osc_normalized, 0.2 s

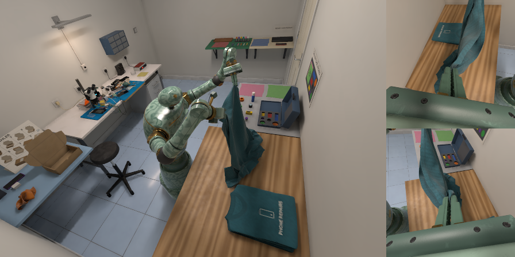R 537 -170 1297, 30 68 -67, 95 -14 29, 4. L 538 161 1296, 31 -66 -68, -94 -12 -31, 3. Base. Camera 722 -871 1884, -35 66 -67, 93 35 -14

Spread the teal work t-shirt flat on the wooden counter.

[0.002, -0.023, 0.013, 0.110, 0.252, -0.259, 0.94, 0.002, 0.022, 0.013, -0.005, -0.010, 0.001, 0.93, 0.000, 0.000, 0.000]
